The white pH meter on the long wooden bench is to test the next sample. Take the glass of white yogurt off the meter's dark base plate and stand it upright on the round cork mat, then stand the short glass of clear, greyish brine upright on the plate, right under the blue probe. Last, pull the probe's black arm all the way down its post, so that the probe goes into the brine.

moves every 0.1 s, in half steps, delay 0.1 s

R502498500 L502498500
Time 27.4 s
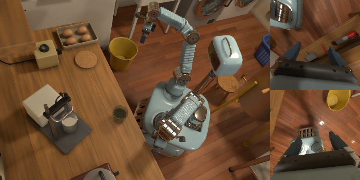C559 R574779513500600500533500594094e646754508 L582772330500600500467500406094e629749383

R502492500 L502492500
R502480500e500482500 L502480500e500482500
R502462500e500464500 L502462500e500464500
R502446500e498452500 L502446500e500452500
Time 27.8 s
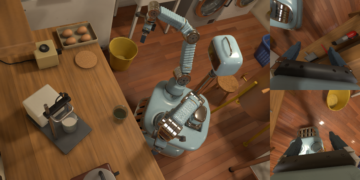C559 R574776513500600500533500594094e645753508 L582770330500600500467500406094e629748383

R502440500e494452499 L502440500e496452496
R500442500e496454500 L500442500e496454496
R500448498e498452500 L502448500e498452498
R502452500e500452500 L502452500e500452500
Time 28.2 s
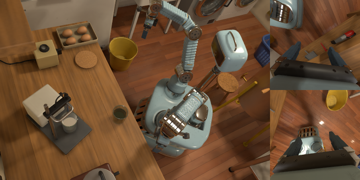C559 R574766513500600500533500594094e645744508 L582759330500600500467500406094e629739382

R502456500e504452500 L502456498e502452502
R502468500e508456501 L502468498e503456506
hold
R502494500
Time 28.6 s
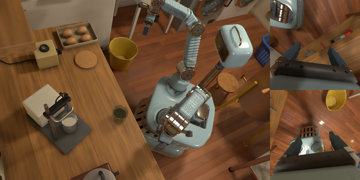C559 R574759512500600500533500594094e645735508 L582752330500600500467500406094e629730383

hold
hold
L502496500
hold
L496496502498504502500
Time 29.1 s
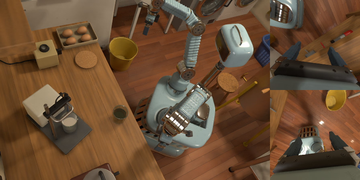C559 R574759513500600500533500594094e646734508 L582752330500600500467500406094e629729383

L490494501496510504500
L482490502492520503500
L475488503488528503500
L467488505483534504500
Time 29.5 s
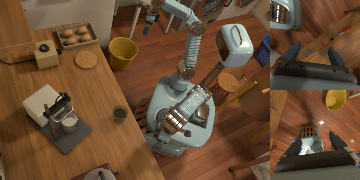C559 R574759513500600500533500594094e646734508 L579751330499600496459496409094e630729383

L463486506481536504500
L463486504481536504500
L463486504482536502500
L461486504482538502500
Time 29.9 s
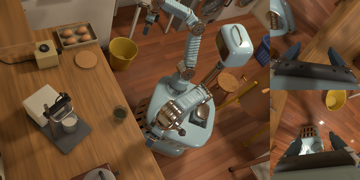C559 R574759513500600500533500594094e646734508 L572749331494599485439485422094e631729383

L461484504482538502500
L459484504481538504500
L459484504479538504500e500500500
L459486504480538502500e498500502
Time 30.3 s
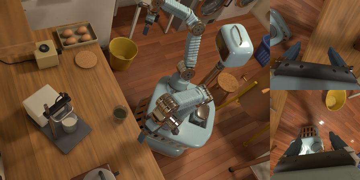C559 R574759513500600500533500594094e646734508 L564747332488596476422476442094e631729381

L459486504480536502500
L460484502482536502500
L460484502480536502500
L458484501480538502500
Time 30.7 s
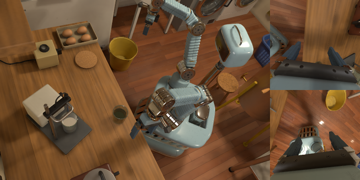C559 R574759513500600500533500594094e646734508 L556745332481592467411469466094e631729381

L458484499480538500500
L456484499480538502500
L456484499480536502500
L456484499480536502500
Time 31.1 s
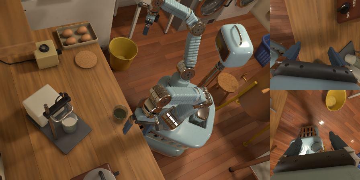C559 R574759513500600500533500594094e646734508 L547742332471587461406466494094e631729378

L454482499480536502500
L452484501480536502500
L451484505478536502500
L449484507478536502500
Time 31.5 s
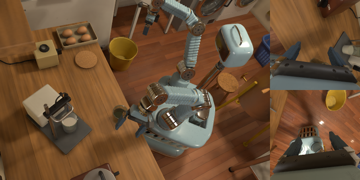C559 R574759513500600500533500594094e646734508 L538740332461582458408467521094e629730375

L447484510478536502500
L444484512478536502500
L444482518477534504500
L440482520475534503500
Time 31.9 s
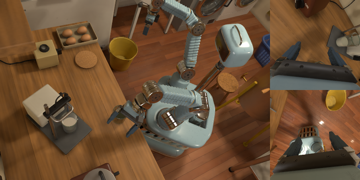C559 R574759513500600500533500594094e646734508 L528737335451575456416472547094e627730372

L437482523475534503500e475502491
L434484529476534501500
L432484531474532501500
L430484535474532501500
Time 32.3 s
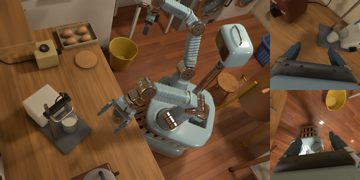C559 R574759513500600500533500594094e646734508 L515734339440568457429480568094e622731370

L430484537474532503500
L434482535474532503500
L438484534475528503500
L451486527479522504500
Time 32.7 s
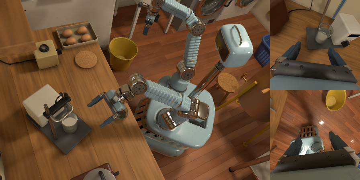C559 R574759513500600500533500594094e646734508 L502732346431560459445494583094e615732365

L464490518486516502500
L483492510
L493494505498504502500
hold
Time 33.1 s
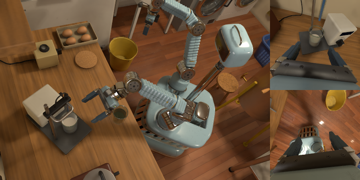C559 R573759513500600500533500594094e646734508 L495731349427556461453500588094e609734362

hold
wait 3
L504496498
L504494498
hold
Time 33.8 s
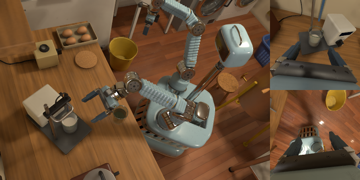C559 R574759513500600500533500594094e646734508 L495731349426555461453500589094e609734363

hold
hold
L493504493500502500500
L479514486500504498500
L463530474500506498500
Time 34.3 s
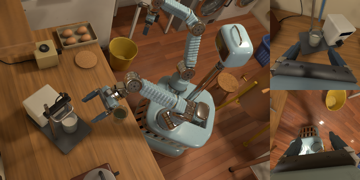C559 R574759513500600500533500594094e646734508 L495731349426555462454500589094e609734362

L449538468500508498500
L437544465
L433544467
L437536469
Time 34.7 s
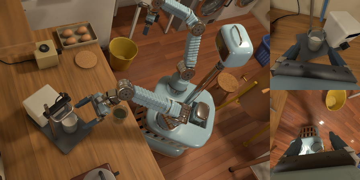C559 R574759513500600500533500594094e646734508 L486738343425557465457500590094e602737359

L446522474500500502500
L458508479
L469502485
L485498492
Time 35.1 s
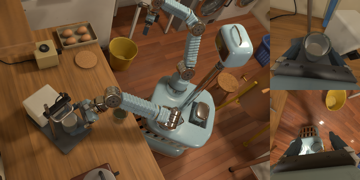C559 R573759512500600500533500594094e646734508 L474743338425556465458500591094e591743355

hold
hold
L502496500500500500460
L502496500500500500460
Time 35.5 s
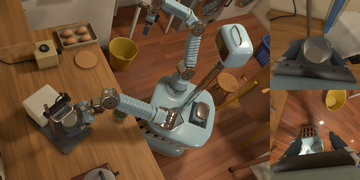C559 R574759512500600500533500594094e646734508 L472744337425556465458500591094e589744355

L502496502500500500460
L502496502500500500460
L502494502500500500490
L504484500500500502490
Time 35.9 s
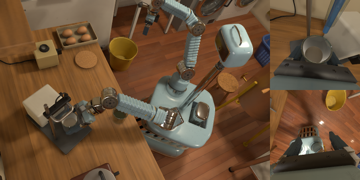C559 R573759512500600500533500594094e646734508 L472744337425556465458500591072e589744355

L506474503500500502490
L512470505
L515474508
L513482505
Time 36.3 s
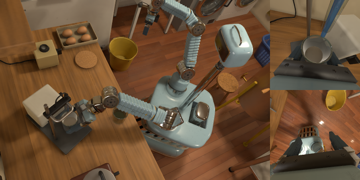C559 R573759512500600500533500594094e646734508 L473741337425556465458500591072e588744355

hold
hold
hold
L519492508
L536488518
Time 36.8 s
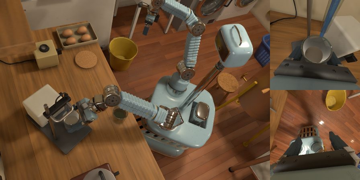C559 R573759512500600500533500594094e646734508 L474739338425556465458500591072e589744356

L555484534500502500500
L561486553
L548488582500506498500
L525492605500508500500
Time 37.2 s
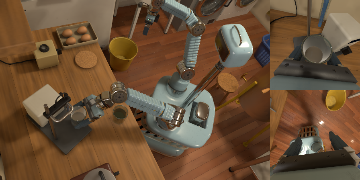C559 R574759512500600500533500594094e646734508 L482738343425556465458500591072e599738358

L503496621500512500500
R502498500 L495498624500512500500
L490496626502512500500e451514507
L490496628502512500500e444518512
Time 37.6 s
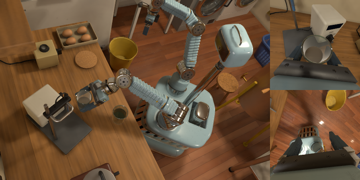C559 R573759512500600500533500594094e646734508 L484738364423556470464501593072e599737361

L492494626500512500500e440518520
L492492626500512500500
L494492628500512500500
L492494628500512500500
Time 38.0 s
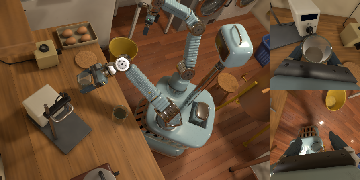C559 R574759512500600500533500594094e646734508 L482737389421556476471500596072e588740364

L494492626500514502500
L495490624500514502500
L497488624500512502500
L497492620500512500500
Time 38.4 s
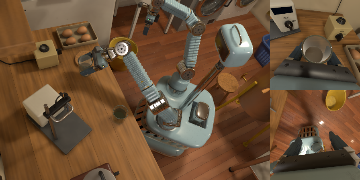C559 R574759513500600500533500594094e646734508 L481736413419556483479500598072e578744376

L497498606500510500500
L497508580500508500500e478522554
L499524546e486516515
L502536520
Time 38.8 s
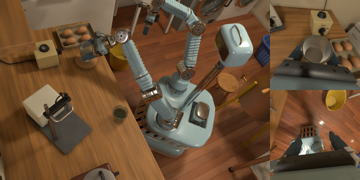C559 R574759513500600500533500594094e646734508 L480737433418557488486501599072e572747391

L502534502
L502524498
L502512498
hold
